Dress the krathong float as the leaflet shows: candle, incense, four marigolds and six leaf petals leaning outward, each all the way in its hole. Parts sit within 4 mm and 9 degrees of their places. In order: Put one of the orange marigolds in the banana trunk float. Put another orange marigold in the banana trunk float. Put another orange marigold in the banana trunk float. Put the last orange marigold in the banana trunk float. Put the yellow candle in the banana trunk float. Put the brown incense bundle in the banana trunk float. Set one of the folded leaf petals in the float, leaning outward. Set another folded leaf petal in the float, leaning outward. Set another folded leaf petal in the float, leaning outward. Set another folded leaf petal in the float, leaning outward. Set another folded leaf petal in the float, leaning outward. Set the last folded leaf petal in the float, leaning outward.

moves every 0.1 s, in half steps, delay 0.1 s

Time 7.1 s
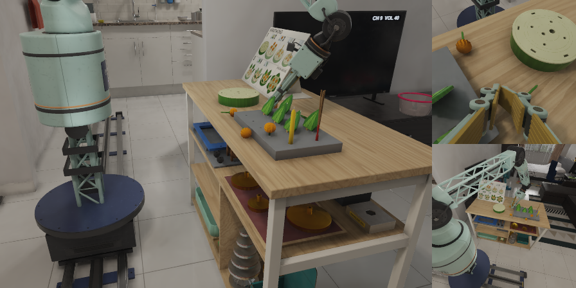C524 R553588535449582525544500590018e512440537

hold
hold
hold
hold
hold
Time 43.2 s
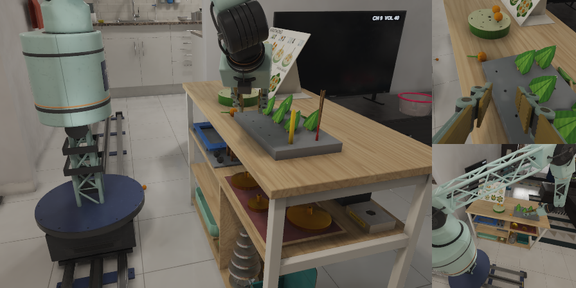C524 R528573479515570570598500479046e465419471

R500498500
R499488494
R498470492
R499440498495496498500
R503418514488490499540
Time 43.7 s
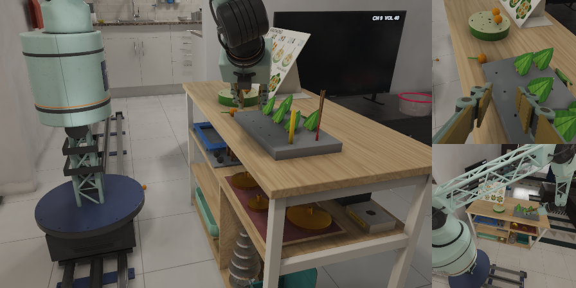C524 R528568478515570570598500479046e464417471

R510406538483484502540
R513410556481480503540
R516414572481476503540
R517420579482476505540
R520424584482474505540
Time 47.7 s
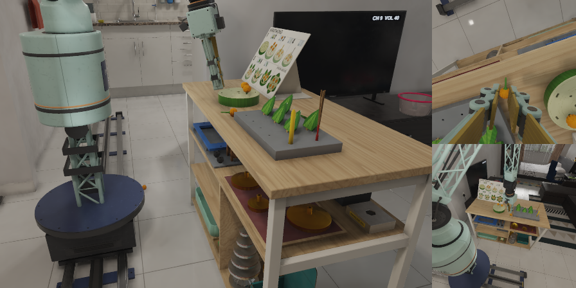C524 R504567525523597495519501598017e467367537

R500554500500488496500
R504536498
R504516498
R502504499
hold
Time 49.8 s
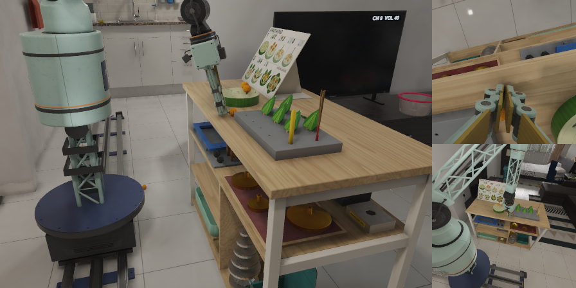C524 R507589525525597497510500600003e484390528

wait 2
R501494502500496500500
R500486504500492500500
R503486510502484499500
R506492517501476502500
R508498521502472504500
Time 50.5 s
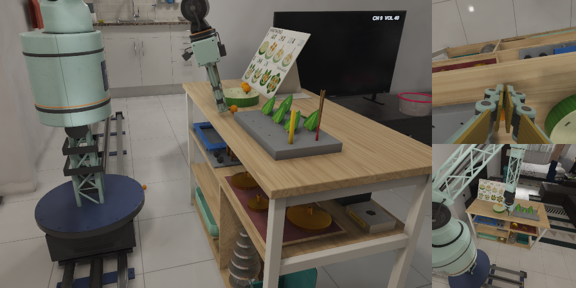C524 R508587527526597500501500600003e483388529

R508500521501470502500
R506504517501472502500
R505506515501478502500
R503508510501488502500
R501510506500494500500
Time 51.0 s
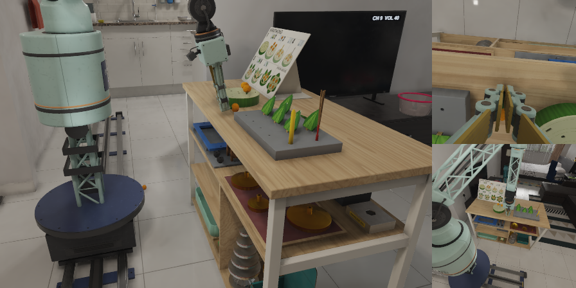C524 R510588532522597505477500597003e484388530

R502508504
hold
hold
hold
R500500500501500502510
R500500500500500500509
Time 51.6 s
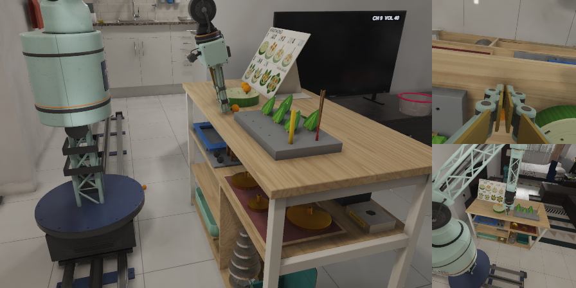C524 R510589532522597506476500597003e484389530

R500500500500500500500
hold
R500498500
R497486499
R497472499
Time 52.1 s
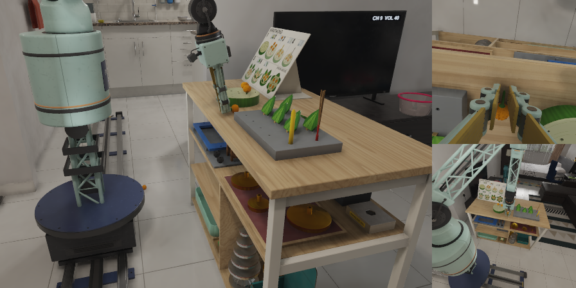C524 R510589532522597506476500597015e484389530

R500458500496498504500
R505454502489496510500
R513462504485492519500
R522474504480490528500
R531482504479492533500
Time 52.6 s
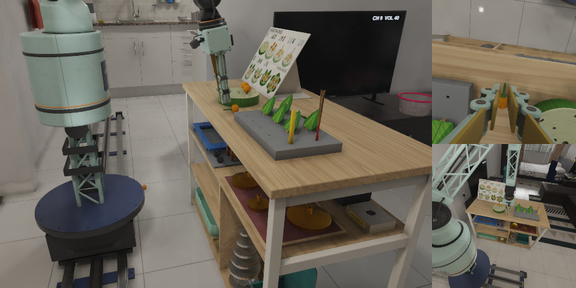C524 R510579533516599500472504596015e479379538

R535484507480494535531
R539486507482498536500
R539492510482500536500
R539494510484502535500
R536496509485504537500
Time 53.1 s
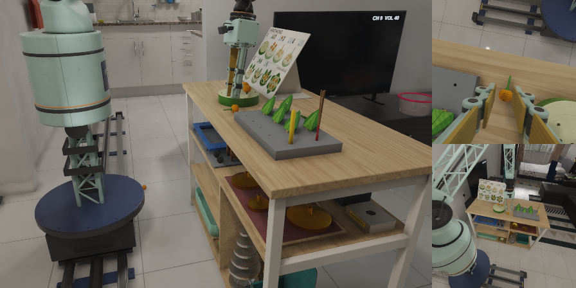C524 R519575534485598485466509593039e487384555

R536498509489508537500
R537500511492510538500
R536502509497510538500
R533508508497512535500
R521514507499510530500
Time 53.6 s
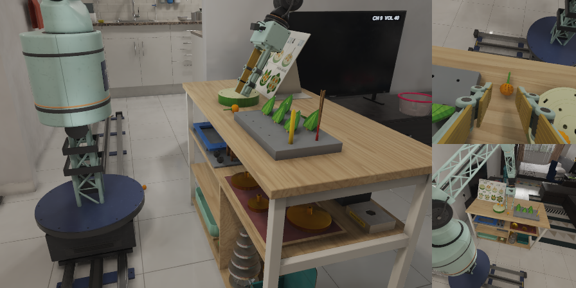C524 R529574537453586480470505595046e502404561

R510522506501508524500
R496524502501506515500
R489524496
R490514498
hold
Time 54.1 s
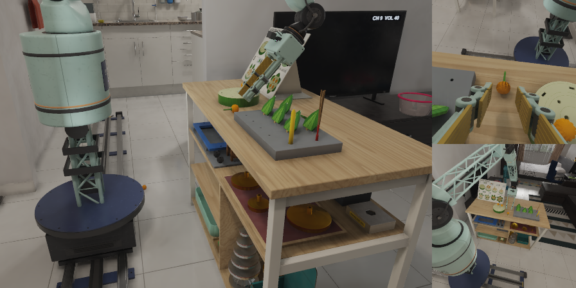C524 R531578538436576484476500597046e511423560

R500500500
hold
hold
hold
R493512499
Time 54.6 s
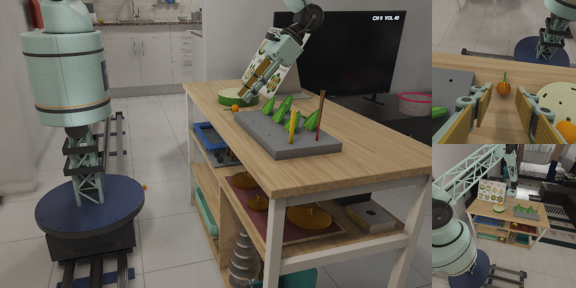C524 R530579537437576484476500597046e511423560

R483524497
R472534494
R470536493502498499500
R474530493
R481522494
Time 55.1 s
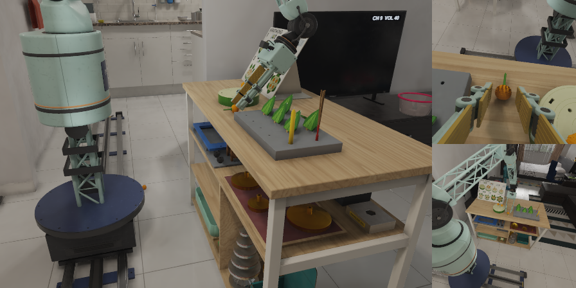C524 R524587536437576484475499597046e511425558

R492510497
R497504499
hold
R500500500500500500479
hold
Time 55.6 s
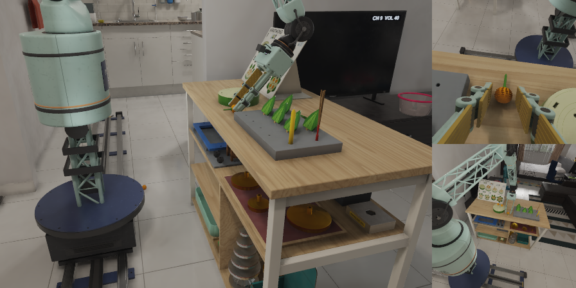C524 R523589536437576484475499597046e511426558

hold
hold
hold
hold
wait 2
R500486500
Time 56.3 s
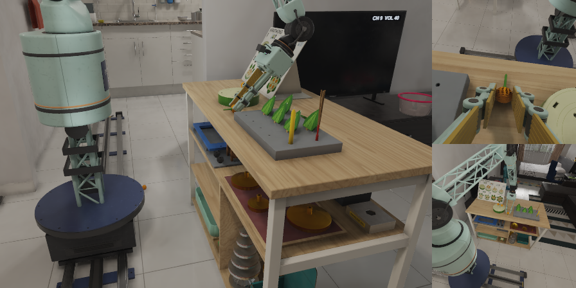C524 R523589536437576484475499597031e512426558

R500472500502500499500
R500466504514496497500
R499472507526492498500
R498478510535490498500
R499482512537490497500
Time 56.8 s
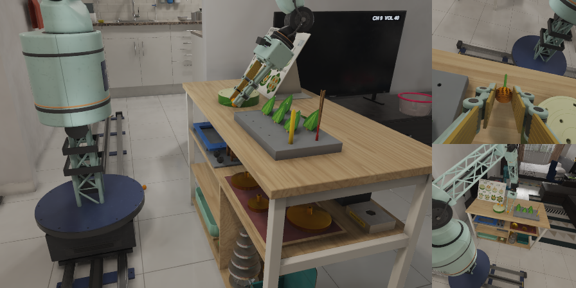C524 R523582537439579491470488595031e508419556

R498484510538490496500
R498486510538490494500
R499486512538490492500
R500486513538488490500
R500488513537488488500
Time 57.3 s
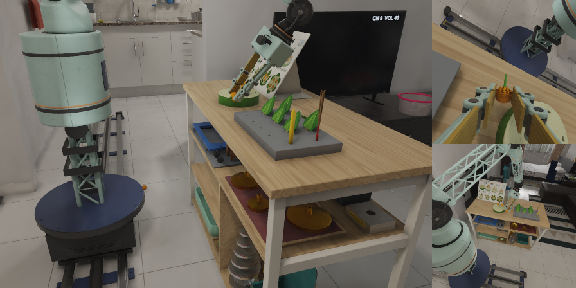C524 R522578540443581511458460581031e504413547

R497488513535488489500
R497488513536488486500
R498488514535488485500
R498488514535488485500
R499488516534488483500
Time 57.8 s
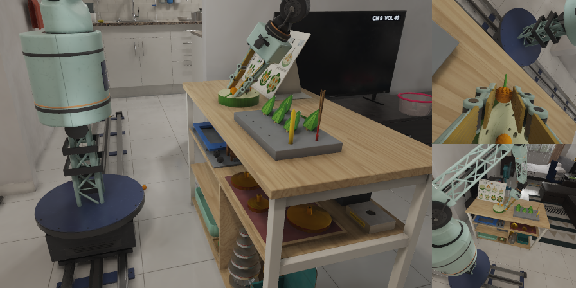C524 R522574544450582529442444559031e500409538

R498490514533488481500
R498488514532488479500
R499490516529488478500
R499488516529488478500
R499488516529488477500
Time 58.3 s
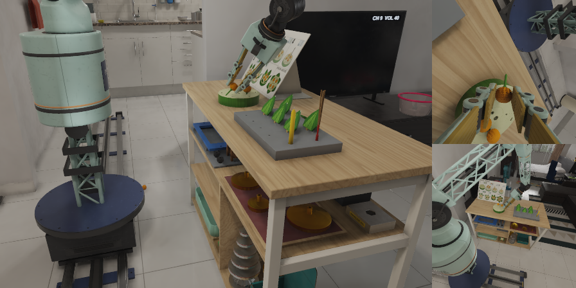C524 R521572548460579546426443534031e496406531

R496488515528488475500
R497490517527490473500
R497490517527490473500
R499490516526490471500
R497490517523490470500
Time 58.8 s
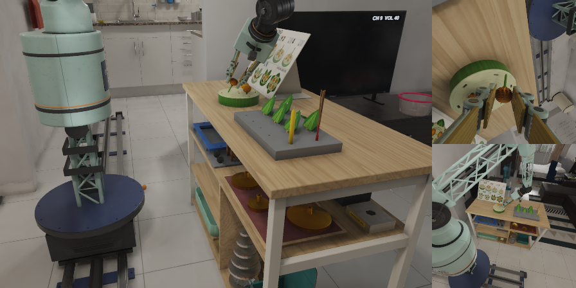C524 R521569552472575560411457512031e491403524

R498490519522490469500
R498492519520490470500
R498492519520490468500
R497496520517490467500
R497502520514492470500
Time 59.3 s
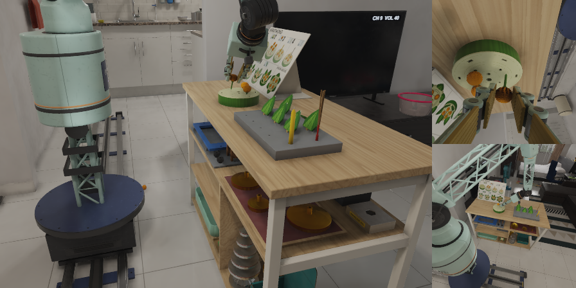C524 R520566558486568572401484496031e488401519

R498510519512494476500
R499518512508496485500
R500520504505498493500
R498514501
hold
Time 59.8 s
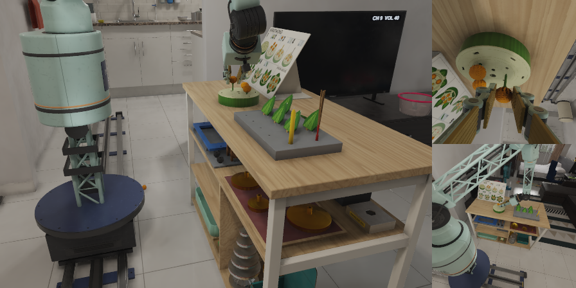C524 R520570561493564577400500491031e488405515

hold
hold
R502504499498500501500
R503506496
R504510498
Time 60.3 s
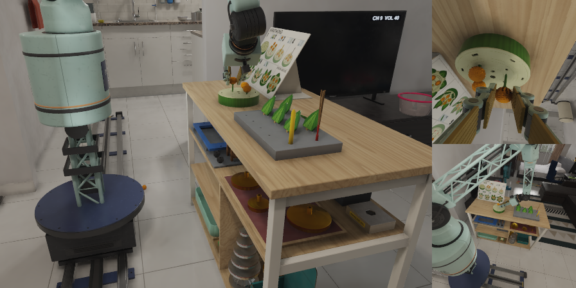C524 R520571561493565576400500491031e489406515

R502510499
R500516500
R499520498
R500524500
R500526500
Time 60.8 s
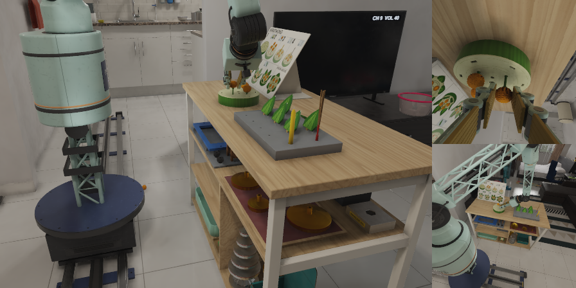C524 R520575560493564576400500491031e490409514

R500522500
R500516500
R500510500
hold
hold
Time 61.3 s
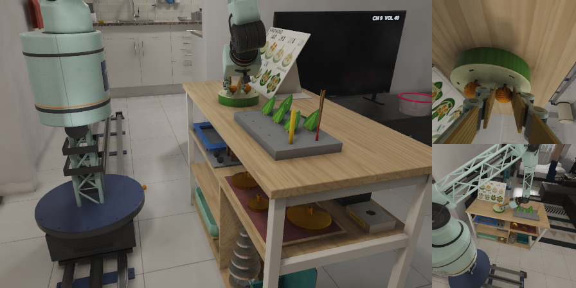C524 R520579560493564576400500491031e492413513

R500502500498500501512
hold
hold
hold
hold
hold
